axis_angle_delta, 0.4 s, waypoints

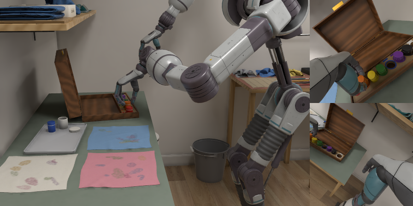R 519 -528 209, -1 0 -100, 100 9 -1, 62, tips 21 2 153, 21 114 155, 8 55 93. L 673 -61 66, 0 1 -100, -100 -4 0, 22, tips 22 -35 153, 30 -77 155, 6 -79 155. Base. Camera 712 1601 553, -10 -95 -29, -99 11 0

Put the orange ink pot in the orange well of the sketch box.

right gripper: 6.2; thumb: 0.0 -0.1 0.0; index: 0.0 0.1 0.0; middle: 0.0 0.0 0.0
left position: 0.0 -0.1 -1.2; gripper: 0.8; thumb: 0.1 -1.4 -0.4; index: -0.1 1.0 -0.3; middle: 0.0 0.4 -0.1
